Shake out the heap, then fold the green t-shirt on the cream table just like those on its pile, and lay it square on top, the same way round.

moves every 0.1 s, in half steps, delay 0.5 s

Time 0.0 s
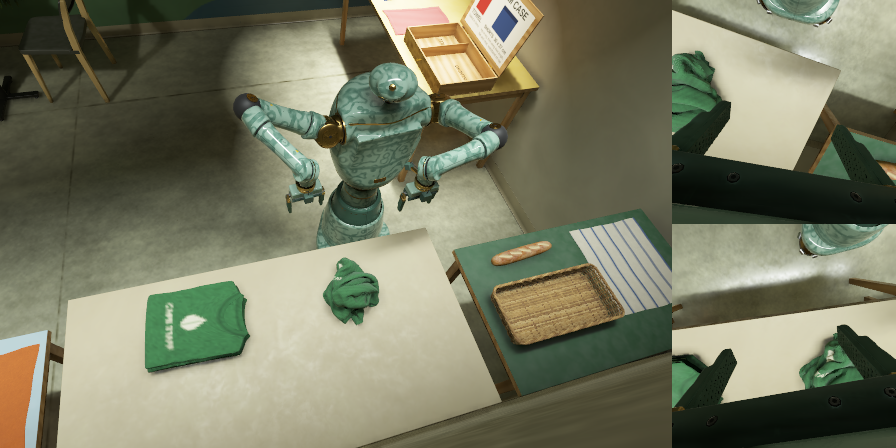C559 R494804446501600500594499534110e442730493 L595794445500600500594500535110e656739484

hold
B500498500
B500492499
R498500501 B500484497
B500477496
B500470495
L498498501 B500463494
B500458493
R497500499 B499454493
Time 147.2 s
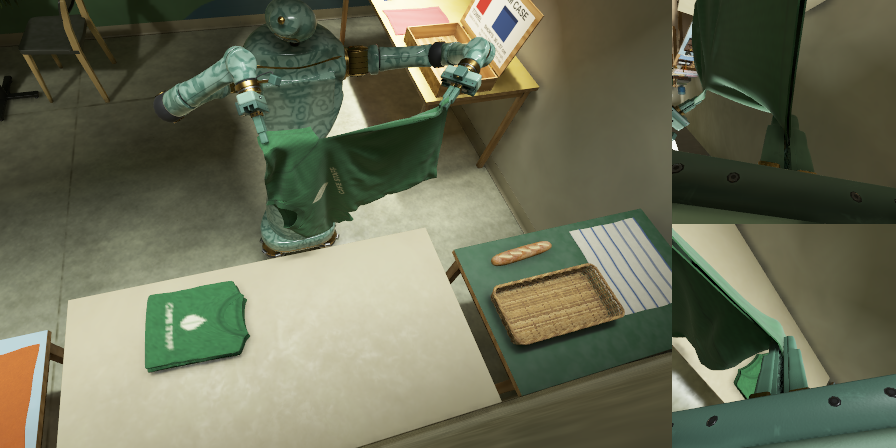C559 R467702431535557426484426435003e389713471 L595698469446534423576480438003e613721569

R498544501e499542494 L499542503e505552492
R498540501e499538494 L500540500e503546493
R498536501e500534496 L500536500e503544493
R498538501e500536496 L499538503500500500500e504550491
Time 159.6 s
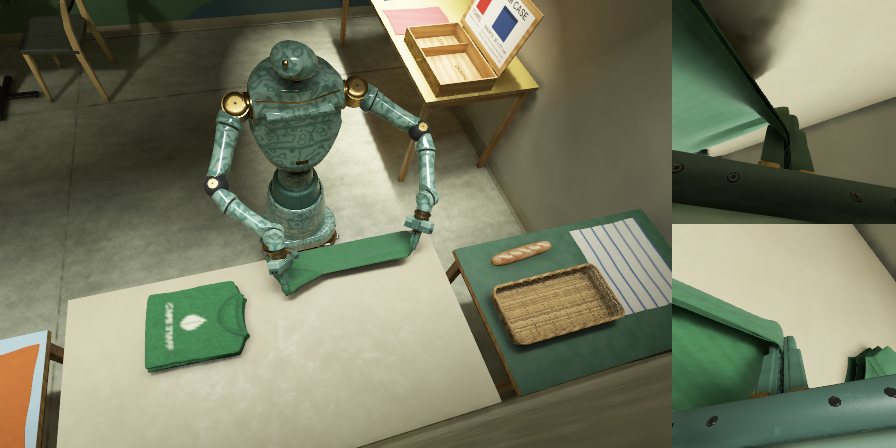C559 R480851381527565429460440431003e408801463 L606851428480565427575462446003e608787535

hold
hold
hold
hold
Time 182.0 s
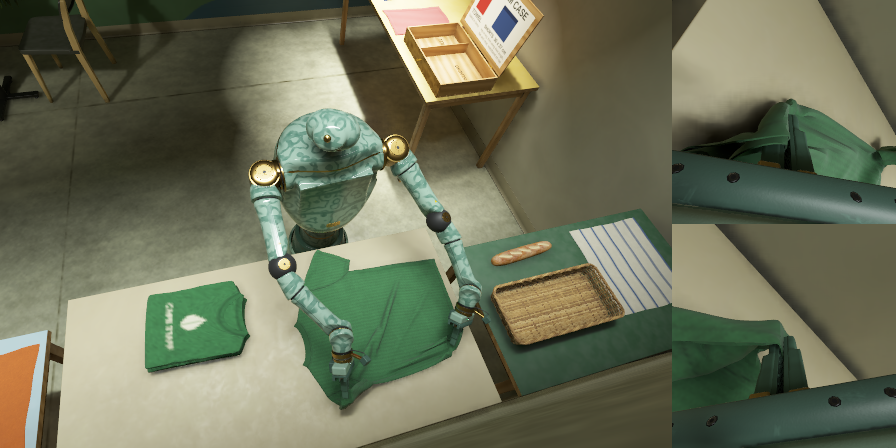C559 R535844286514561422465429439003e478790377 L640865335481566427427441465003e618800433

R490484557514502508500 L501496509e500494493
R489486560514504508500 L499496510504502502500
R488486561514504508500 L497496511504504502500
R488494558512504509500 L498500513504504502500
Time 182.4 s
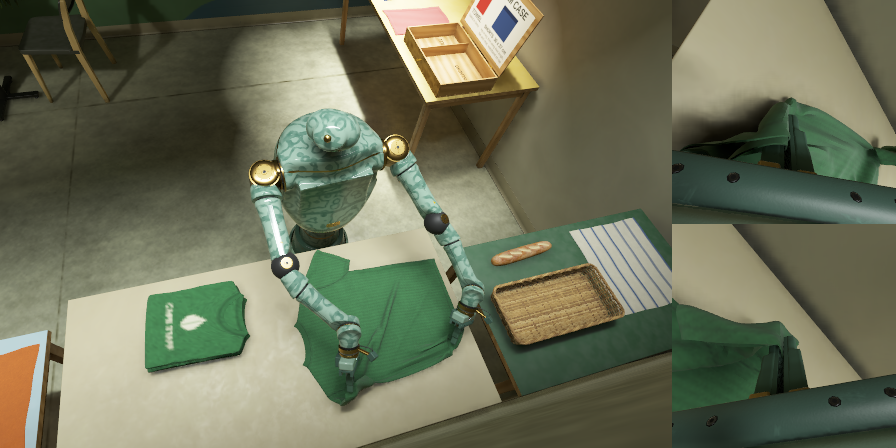C559 R539842291511566426469431435003e478788377 L640864336479568429428440465003e616799431

R490496553511504507500 L499498510504504502500
R490500550510504505500 L499498510504504502500
R489504548508504505500 L500498512504504502500
R489508548507506503500 L500498512503504501500e512502509
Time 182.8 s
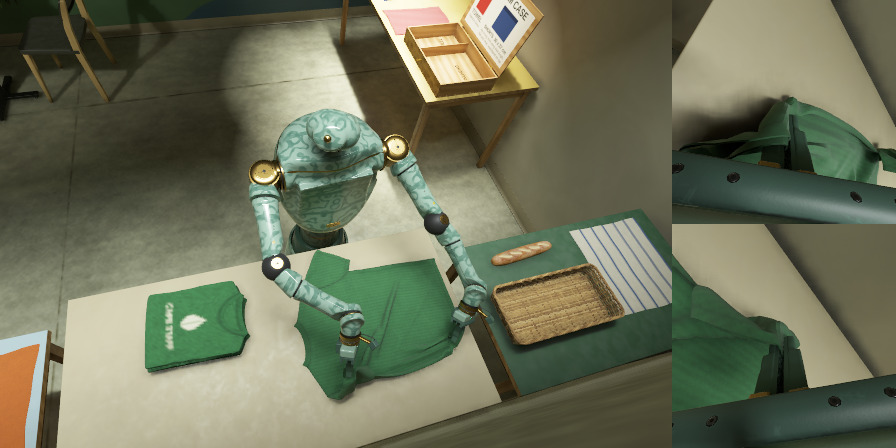C559 R537839304505574432472436428003e472784374 L641864338476569432428440464003e615798430

R489512548507506503500 L498500513503504501500e527504521
R489514548507506503500 L497500514503504501500e529504525
R488516549507506503500 L496500516503504501500e527502521
R488518549507506503500 L495498515503506501500e520502518
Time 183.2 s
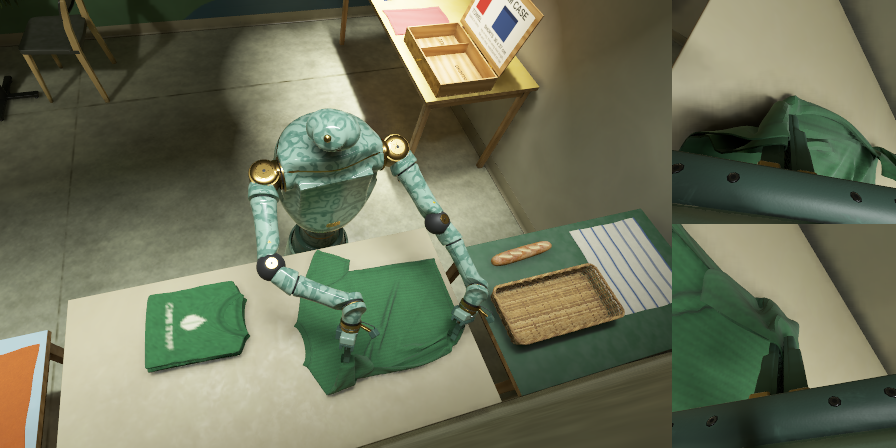C559 R535838315500579438474441424003e468782373 L640864340473571435428440465003e616798430

R488518547505506504500e497500499 L493500516503506501500e518502515
R488520547507506503500 L495500515504504502500e515500514
R490518546507506503500 L495500515504504502500
R487520545504506502500 L498500515503504501500
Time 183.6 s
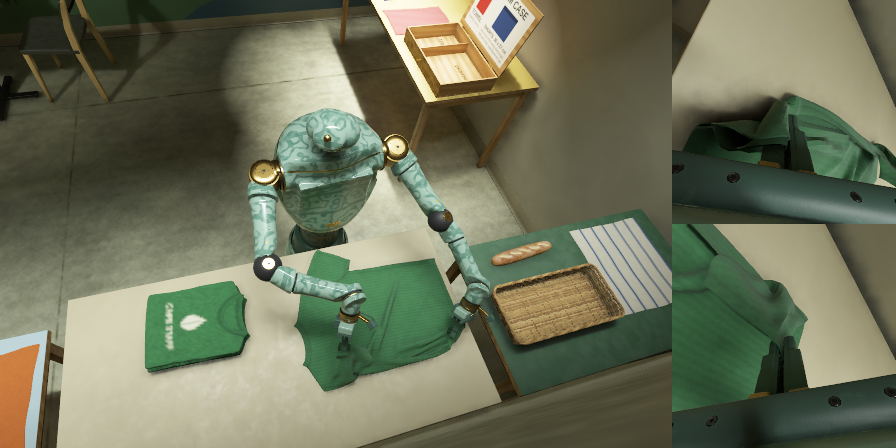C559 R533840324496581441473443423003e466783373 L640864342471572437428440465003e620798434

R488520542502506503500 L497500514503504501500
R489522539499504503500 L497500514503504501500
R491522540499504503500 L496502512503504501500
R489524539498504504500 L496502512503504501500
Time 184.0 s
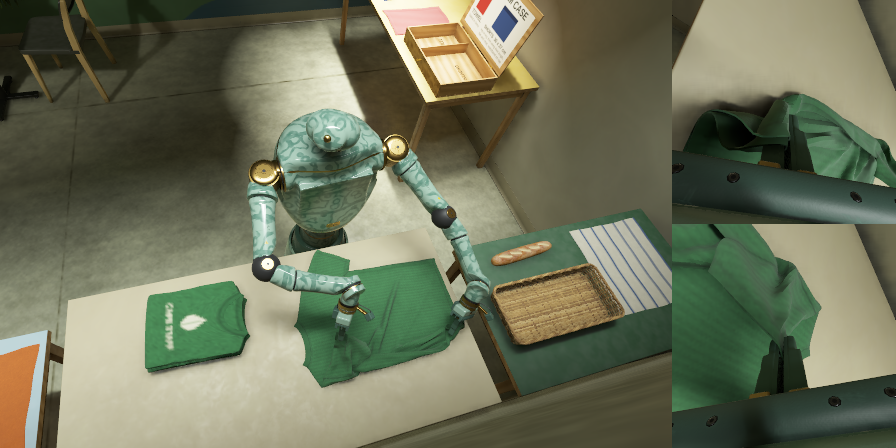C559 R530845335491583445470445422003e464784373 L639864345468573440427440466003e624798437

R489526539498506504500 L496502512
R490528538499506503500 L497504514504502500500
R489528537499504503500 L497504514504504500500
R489528532498504504500 L497504511
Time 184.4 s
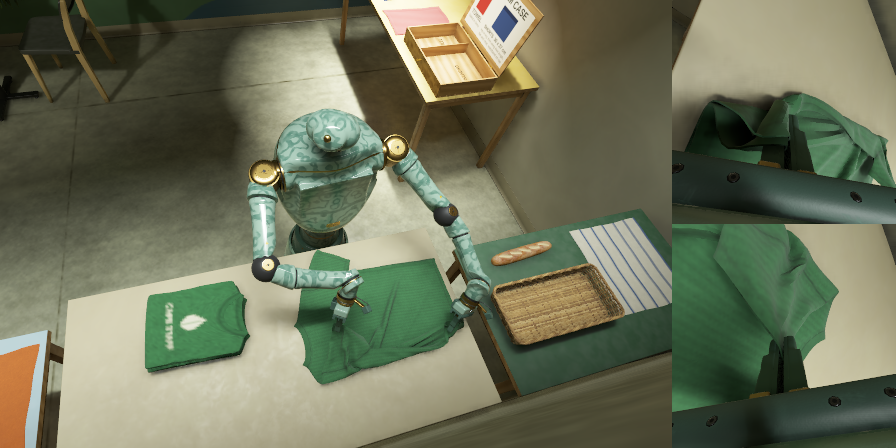C559 R528849344488584447468446422003e464786373 L638865348466574443427441467003e626798440

R490526527 L496502509
R495518522 L497502507501502502500
R497508514500502500500
R499504505
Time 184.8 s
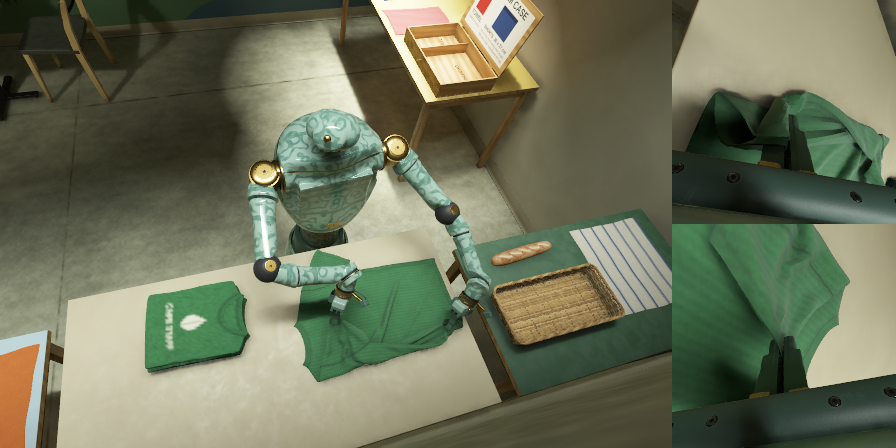C559 R526855352484583446467444424003e465789374 L638866350464576445426441467003e627798441

hold
hold
hold
hold
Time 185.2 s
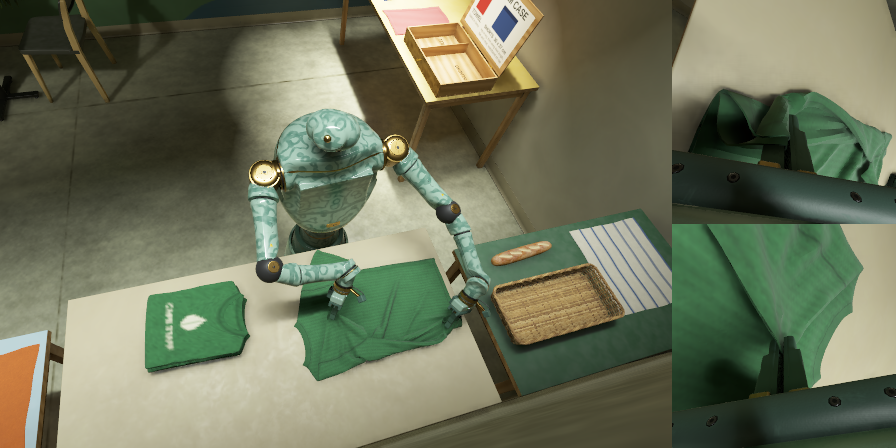C559 R524860357481582446466443425003e467792375 L637866352463576447426441467003e628798442

L499500503
R500498500 L501500506502498499500 B500502498
R502498499500498500500 L503498510 B500504495
R506498499500496500500 L507498512499498498500 B500505491
R508500498500494500500 L507500515500496500500 B499507489
R507500496500494500500 L506498517500494500500 B499509487
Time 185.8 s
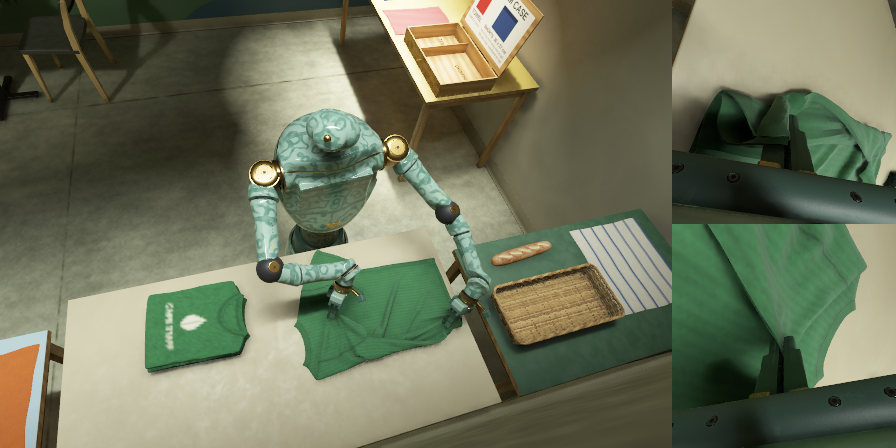C559 R524861358481582446466443426003e467792375 L637866352463576447426441468003e628798442

R507498496500494500500 L509498523498494501500 B499510484
R509498495500492500500 L513498525498494501500 B499512482
R510500494500492500500 L513498525500492500500 B499513480
R512500493500492500500 L514498527500492500500 B499514479
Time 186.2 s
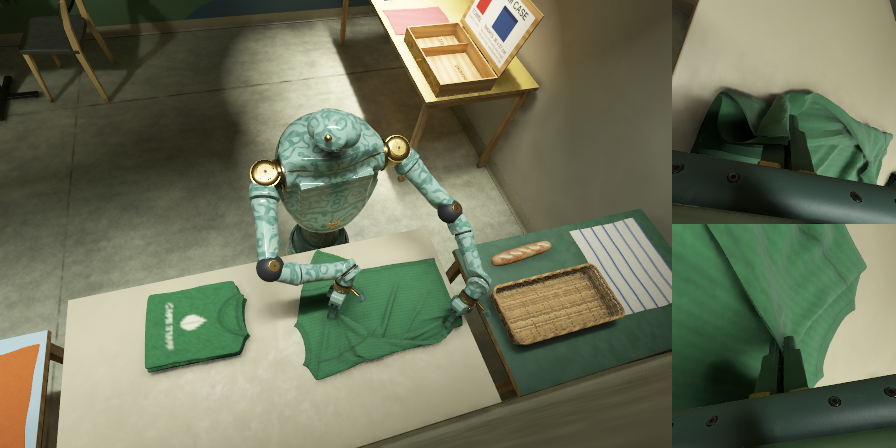C559 R524861358481582446466443426003e467792376 L637867352463577447426442467003e631798443

R513500495500492500500 L513500530500492500500 B499515478
R513498495500490500500 L514498531500492500500 B499515477
R513498495499490498500 L514498531500490500500 B499515476
R512498493499490498500 L511498531500490500500 B499516476
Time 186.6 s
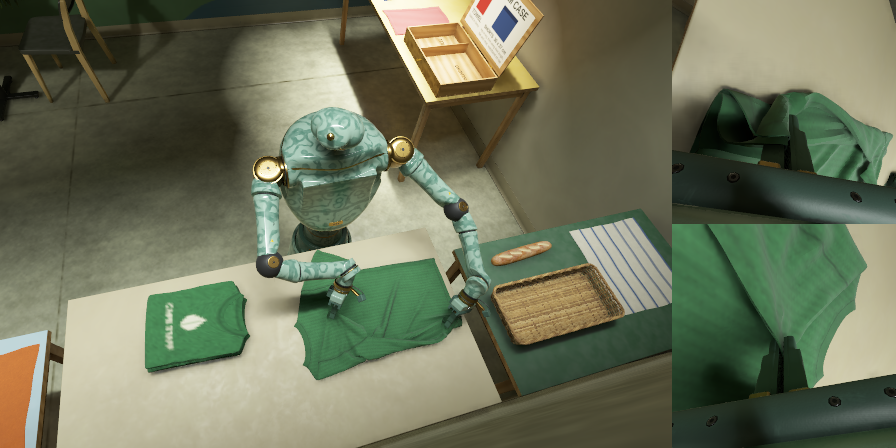C559 R524861358481582446466443425003e466792380 L637867353463576447426441467003e637798446

R512500493500490500500 L511500531500492500500 B499516476
R512500493500490500500 L513500530500492500500 B499515477
R512500493500492500500 L515498528500492500500 B499514478
R510498494500492500500 L512498528500492500500 B499514479
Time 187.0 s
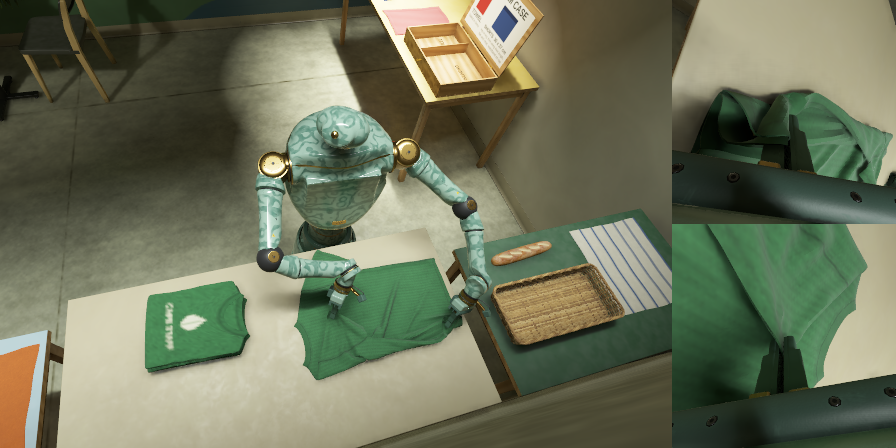C559 R524861358480582446466443425003e466792386 L638866353463577447426442467003e646797447

R511498496500492500500 L510498524500492500500 B499513481
R510498497500492500500 L511498522500494500500 B499511483
R507500496500494500500 L509498518500494500500 B499510485
R504500495500496500500 L505498516 B499508487
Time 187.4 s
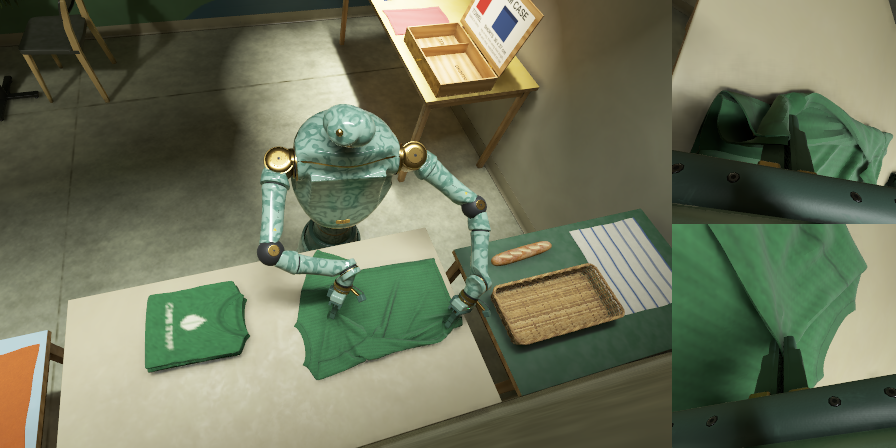C559 R524861358481582446466442426003e466792391 L637867352463577447426442467003e654795447

R505498497500496500500 L505500513500498500500 B499506490
R504498500 L504500511500498500500 B500505493
L502498508500498500500 B500503495
R500500500
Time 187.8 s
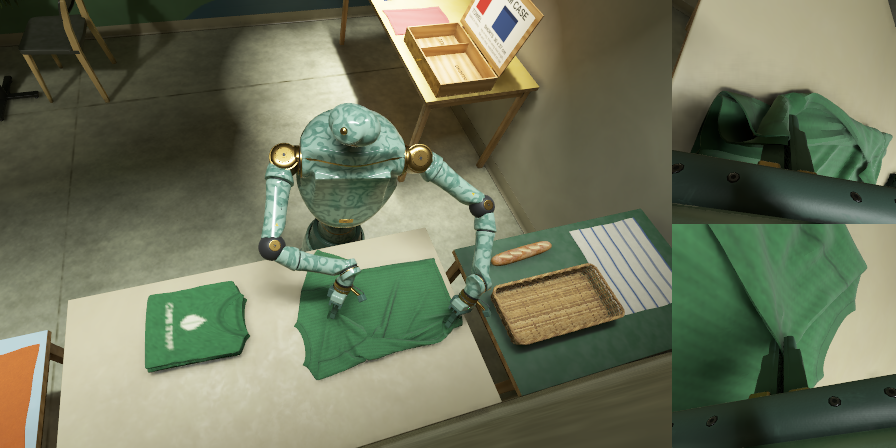C559 R524861358480582446466442426003e467792396 L638866352464577447426442467003e661793447

hold
hold
hold
hold
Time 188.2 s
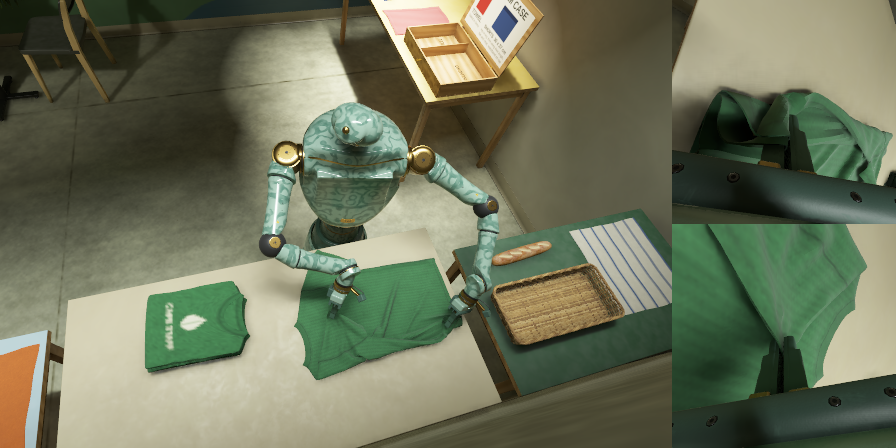C559 R524861358480582446466442426003e467792398 L637867352463577447426442467003e664792446

hold
L500496500501498502500
L502494499503494505500
L504492495505490509500
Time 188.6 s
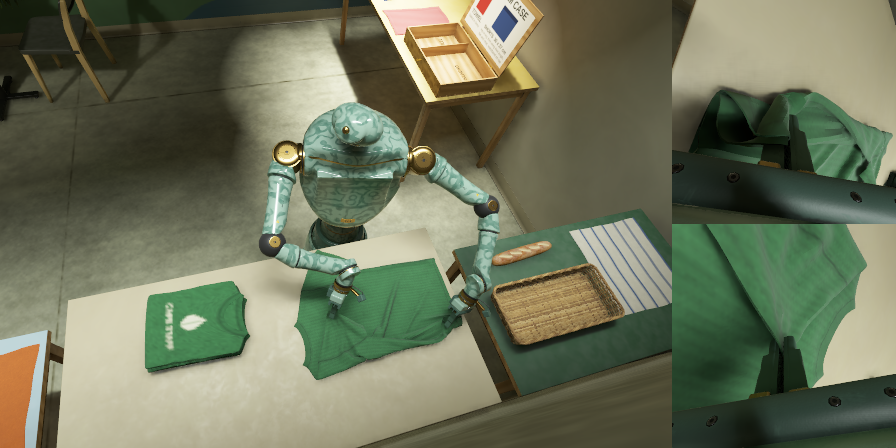C559 R524861358480582446466442426003e467792399 L637866352463577447426442467003e664792446

L505490492508486514500
L504488491510480517500
L504486488511478519500
L504484488512476521500
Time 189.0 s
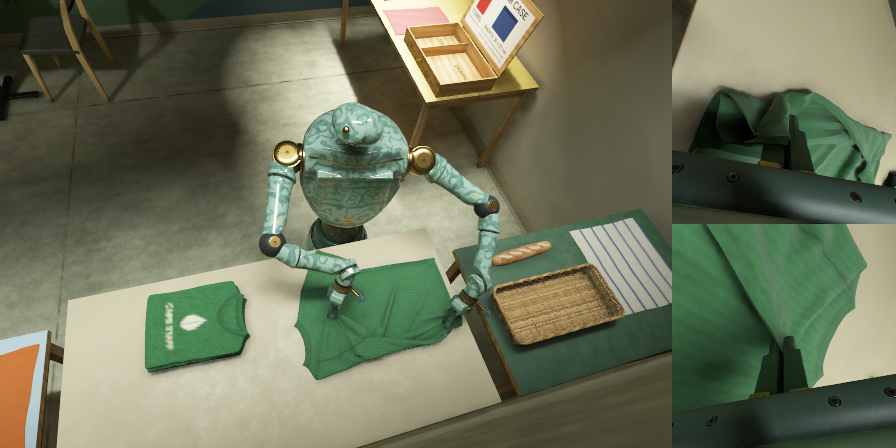C559 R524861358480582446466442426003e467792399 L637866352463577448427441466003e664792446

L505484490512476521500
L507486489511476519500
L505488490512478521500
L505488490512478521500
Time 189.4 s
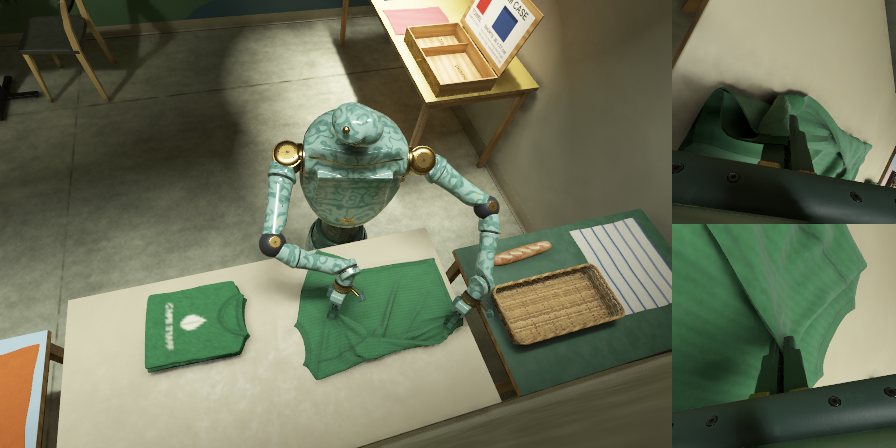C559 R524861358480582446466442426003e467792399 L638864350461576448438436454003e664792445

L504488488512476521500
L506488487514476520500
L505488490514478520500
L505488490511478519500
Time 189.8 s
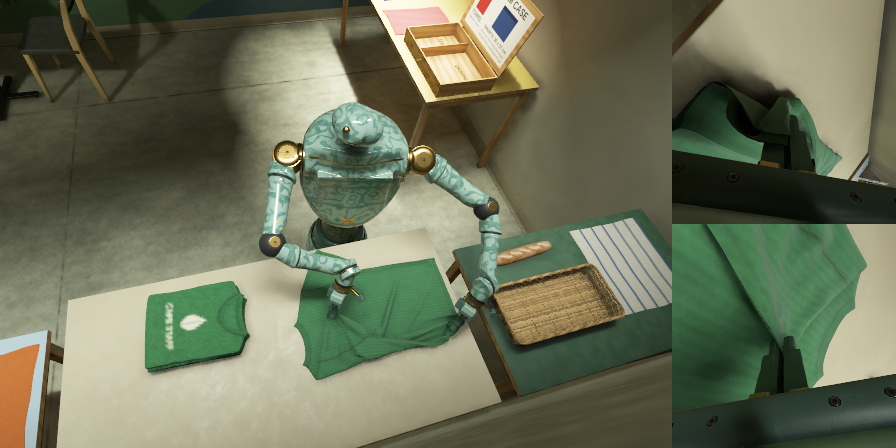C559 R524861358480582446466442426003e467792399 L639862348459575447455433441003e663791443

L505488490512476521500
L505490490514478520500
L505492490517480520500
L505492492519480519500
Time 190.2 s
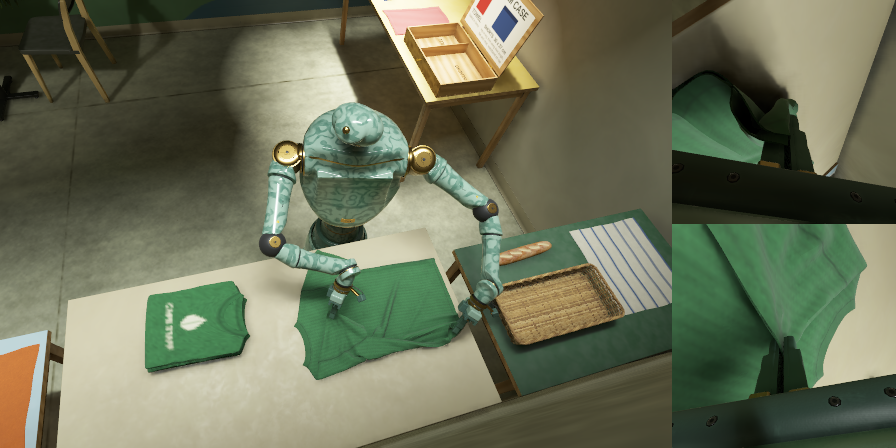C559 R524861358480582446466442426003e467792399 L641859345456573448479435427003e662792441

L505490492519478519500
L505490492516480519500
L507492491516480519500
L505492490517480520500
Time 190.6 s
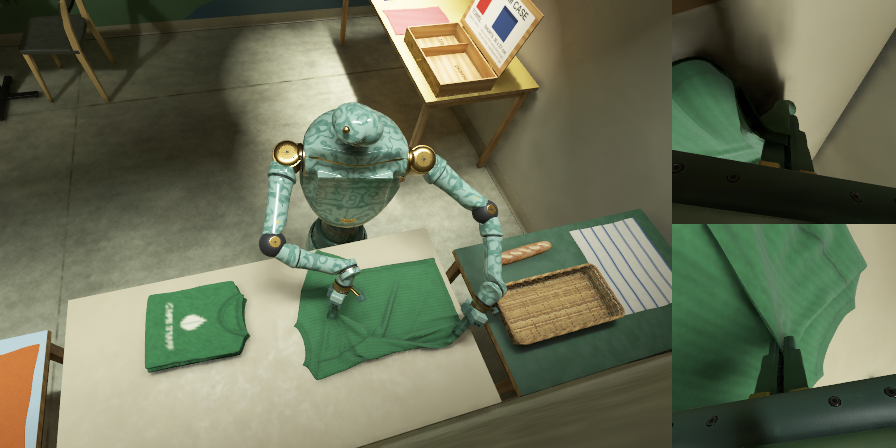C559 R524861358480582446466442426003e467792399 L642857343454572448500441419003e661791440

L504492491519478519500
L505494492519478519500
L505494492517480520500
L505494492515482517500
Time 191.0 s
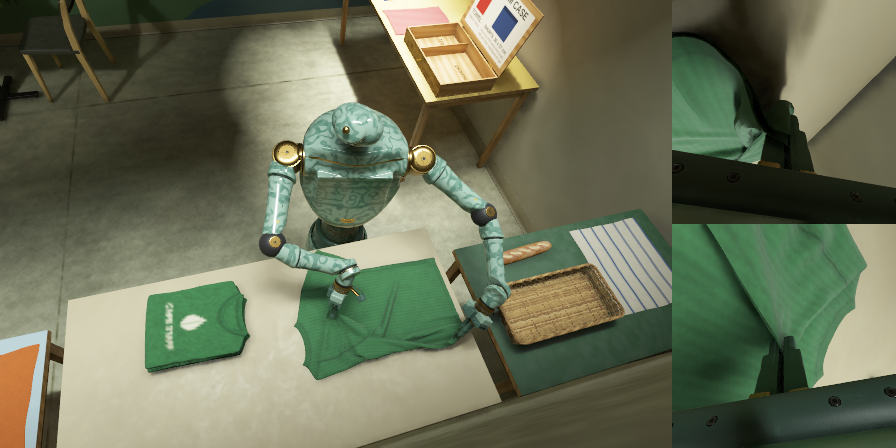C559 R524861358480582446466442426003e467792399 L643855341452572450520453414003e659791436

L505494492513484513500
L502496496509488511500
L502498499506494506500
L500498500504498502500
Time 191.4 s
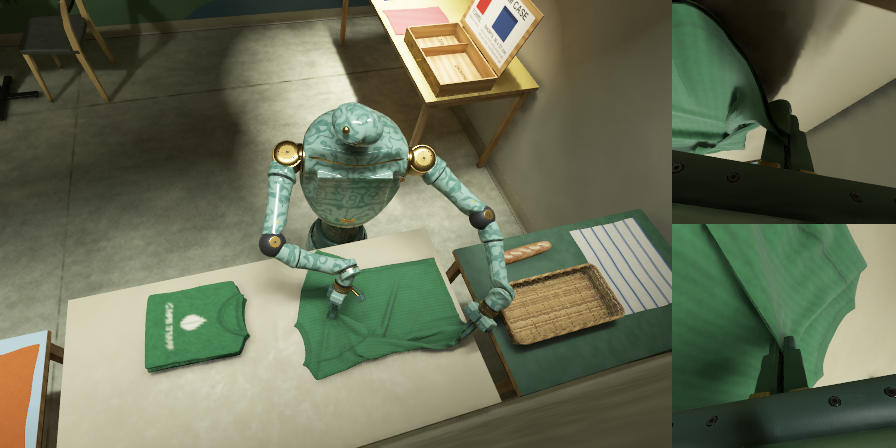C559 R524861358480582446466442426003e467792399 L644854339449571451540469414003e657791433

L500498500501498502500
hold
hold
hold
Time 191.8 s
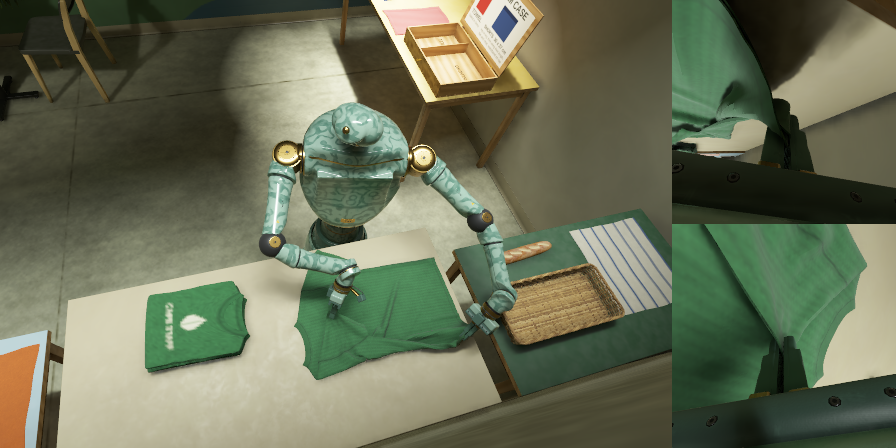C559 R524861358480582446466442426003e467792399 L645853338447570451551480416003e654791430

hold
L500498504499504498500
L502498508498508497500
L505498516499512494500
L508498521498518492500
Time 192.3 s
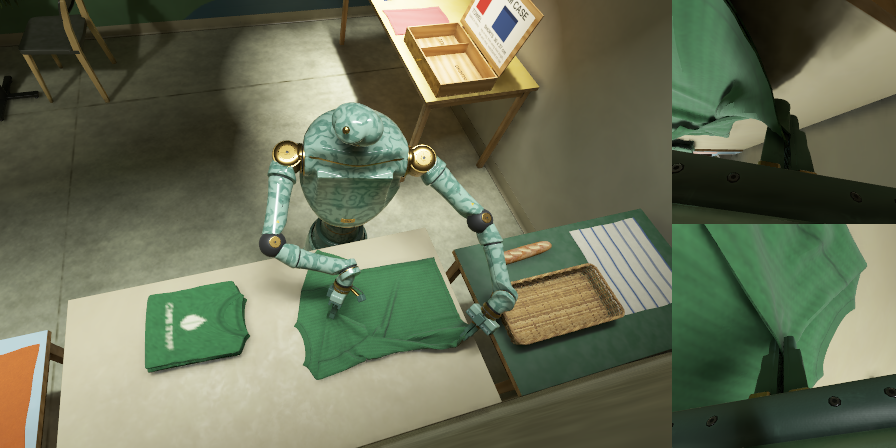C559 R524861358480582446466442426003e467792399 L645853338447569452552482417003e654791430

L509498527497522490500
L509500530496526489500
L508500528496528489500
L504500526494528490500
L502500522492528491500
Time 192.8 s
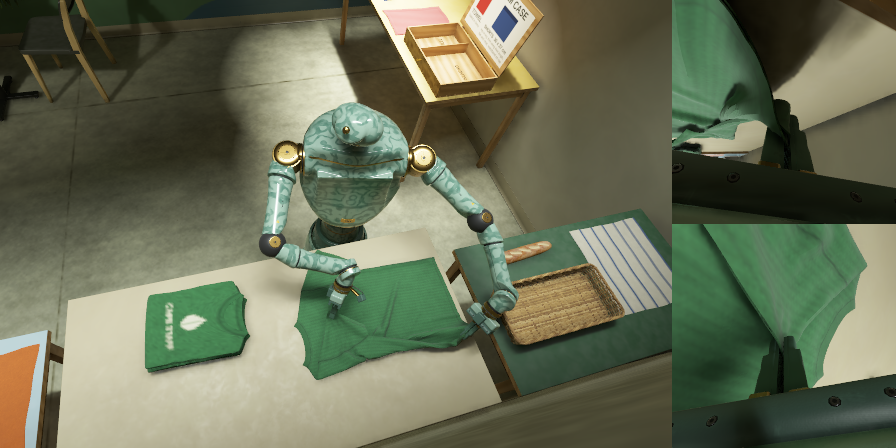C559 R524861358480582446466442426003e467792399 L645853339446570453548480415003e655791430

L501500521489528490500
L499500517488526491500
L499502517488526491500
L498502515486526492500
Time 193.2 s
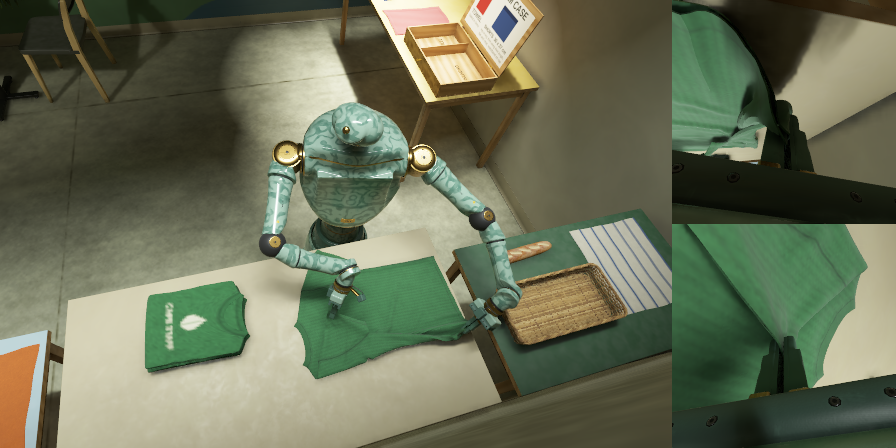C559 R524861358480582446466442426003e467792399 L647853345444573461529473408003e656790431

L498504515486526492500
L498504515489526493500
L499506514489526493500
L498506513486526492500
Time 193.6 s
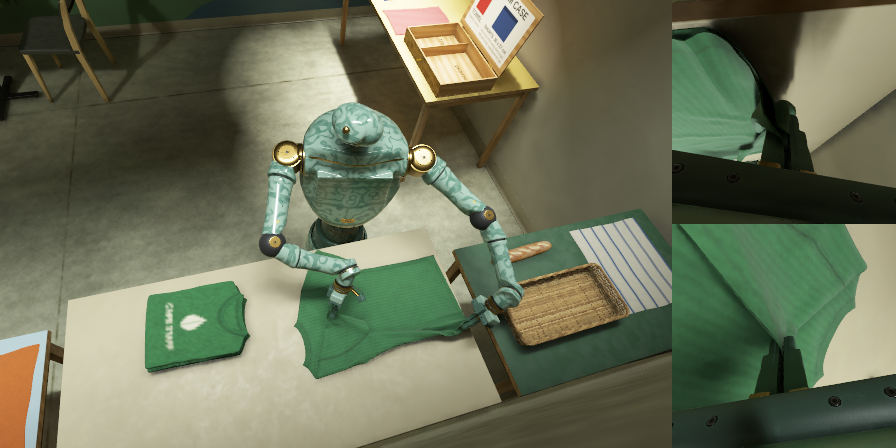C559 R524861358480582446466442426003e467792399 L647854349442574467509465407003e657789432

L497506514486528492500
L497506514486528492500
L498506513488526491500
L498508513488526491500
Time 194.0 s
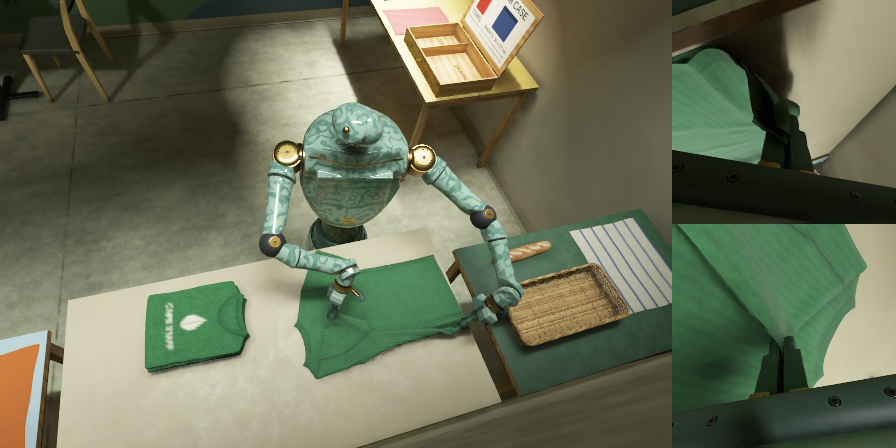C559 R524861358480582446466442426003e467792399 L647854351441575470492457410003e657790433

L498506513486526492500
L497508514487526494500
L498508515487526494500
L497510514485526495500
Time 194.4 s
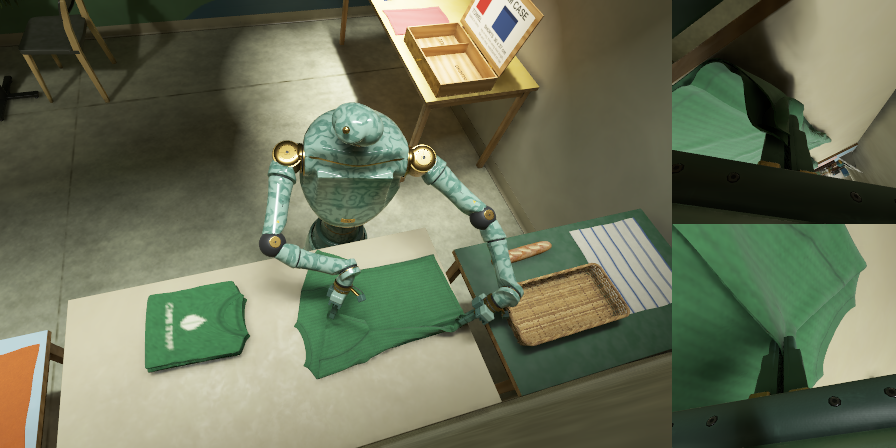C559 R524861358480582446466442426003e467792399 L646856354439576475470449420003e657790432

L497510514485526495500
L497510514485526495500
L497512514487526494500
L498512513487526494500
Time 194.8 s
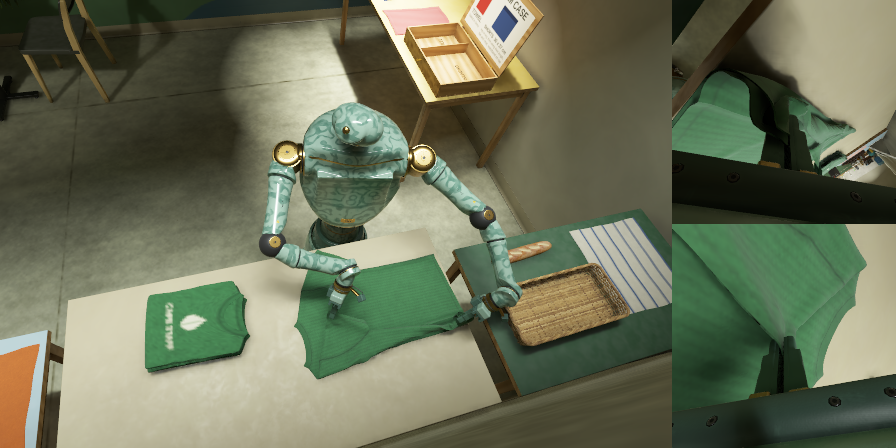C559 R524861358480582446466442426003e467792399 L646858357440577479453444432003e657790433

L498512513487526494500
L499512510487524494500
L499510510488520496500
L498508508491514496500
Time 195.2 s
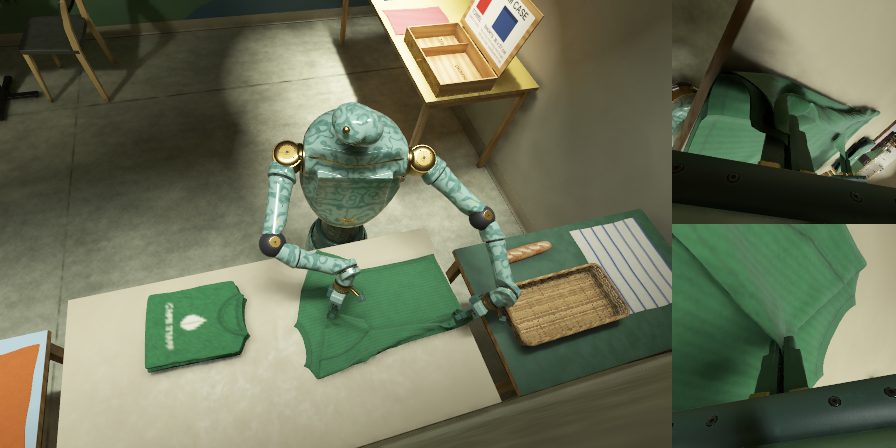C559 R524861358480582446466442426003e467792399 L645860360439577482439440449003e657791433

L499504505495508499500
L499502503497504499500
hold
hold
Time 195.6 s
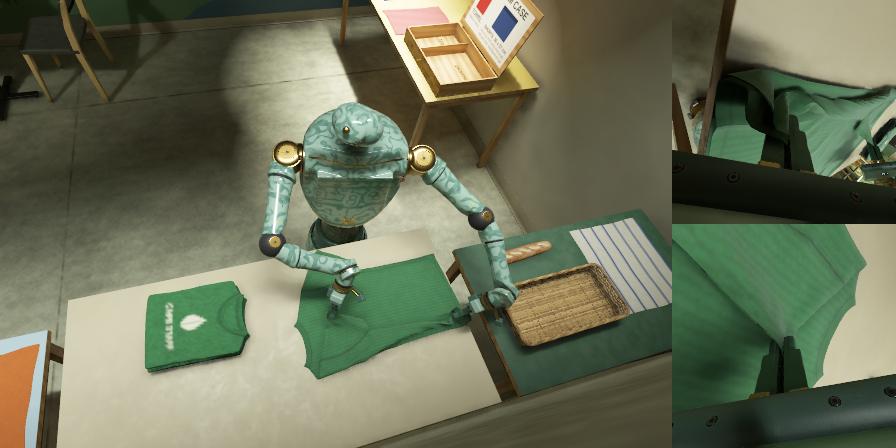C559 R524861358480582446466442426003e467792399 L645863362439578486429439465003e656792433

hold
hold
hold
R501494497 L500496500503498501500
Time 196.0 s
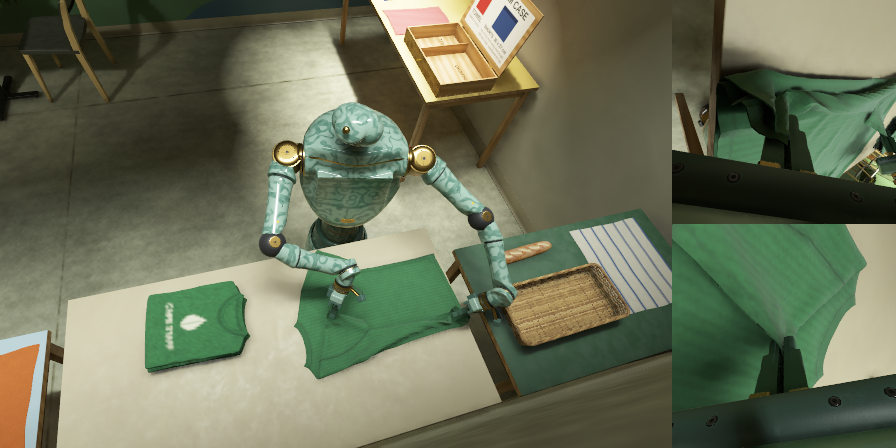C559 R524861358480582446466442426003e467792399 L645865363440579487425438475003e656793433

R502488492 L501494497503494501500
R507478484499498498500 L501490495505488501500
R509468476498496497500 L500488493508484505500
R510458471500496496500 L501484490510480505500
R508456467500496496500 L502484487513476506500
R509454464498496497500 L502484487513474506500
R510456466498496497500 L502484487511474507500
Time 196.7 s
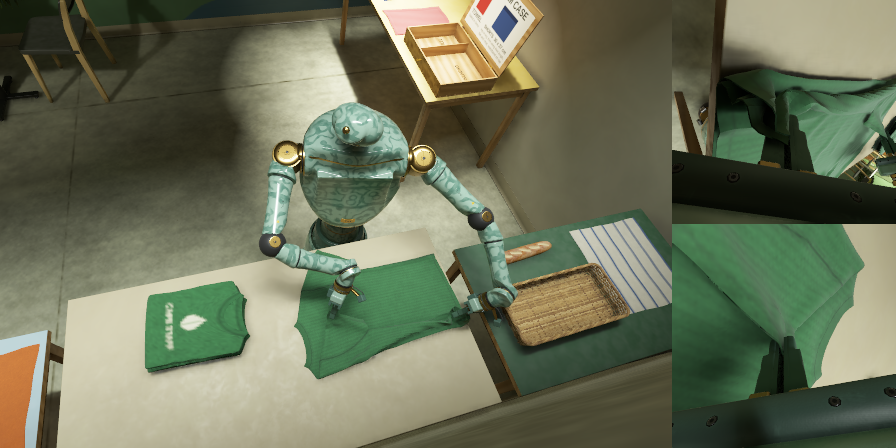C559 R524860357480582446466442426003e467792398 L645864363440579487426439474003e656793433

R513458467498496497500 L502484487511476507500
R512460465498496497500 L502484487514474508500
R511464463500494496500 L501486486514474508500
R509466464500494496500 L503488486513474506500
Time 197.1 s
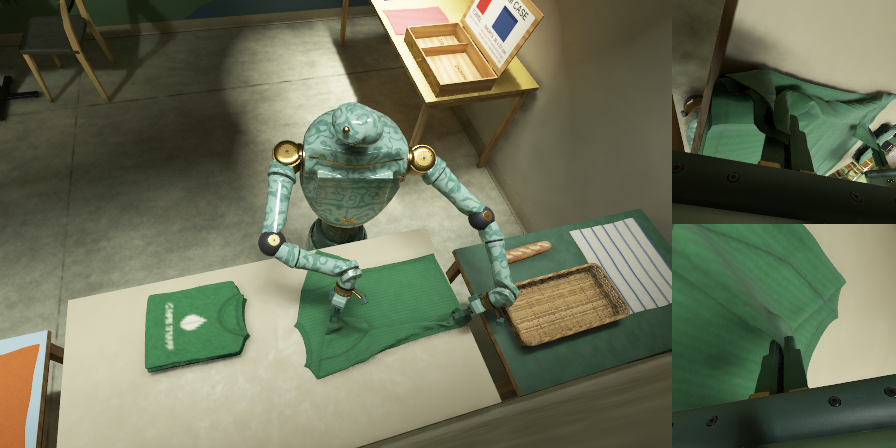C559 R526852351484582445466443425003e467787397 L645861360439578484433439458003e656792433

R508470467498496497500 L502490487513476506500
R511472468498496497500 L503492486513476506500
R511478468498496497500 L502494485511474507500
R510482466497496495500 L502494485511474507500
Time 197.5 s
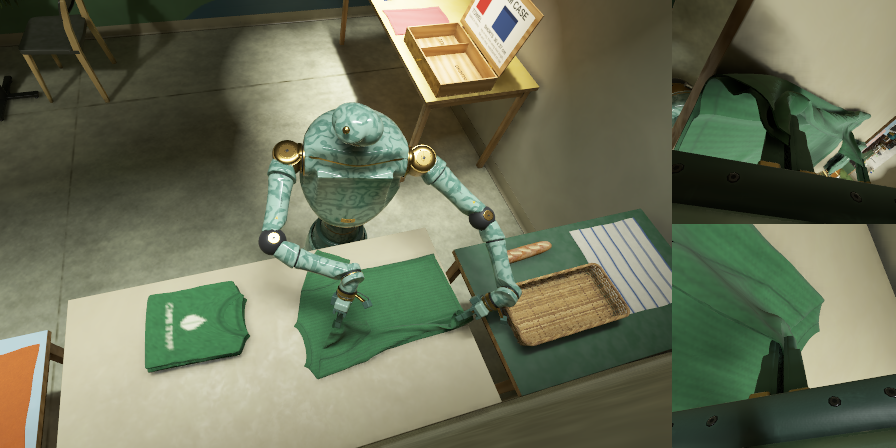C559 R528844345487581443467442425003e468783396 L645859358438576480444440443003e656791433

R508486467497494495500 L502496487511474507500
R508490467494494494500 L502496487511474507500
R510492466491496493500 L502498487511474510500
R510492466490496492500 L502498485509474511500
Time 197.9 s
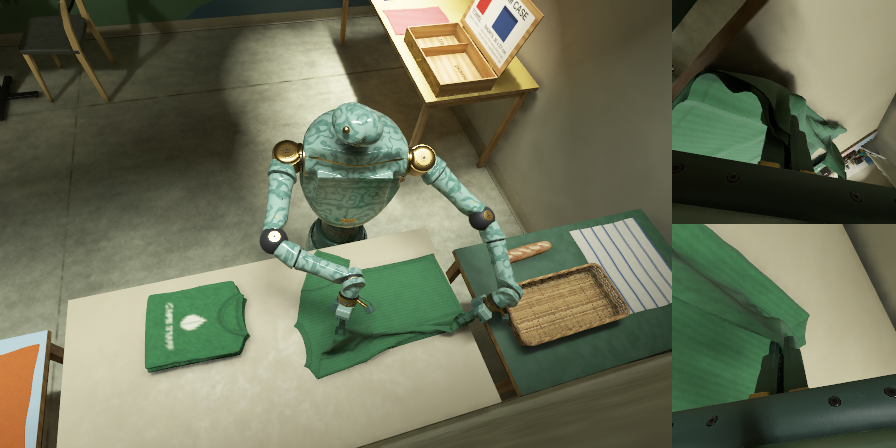C559 R531837336491581443468443424003e469780396 L646856355439575476461444427003e656791432

R510492466489494493500 L502498485509474511500
R507492465489494493500 L502498485509474511500
R508492467489494493500 L502498485509474511500
R508494467489494493500 L502498485509474511500
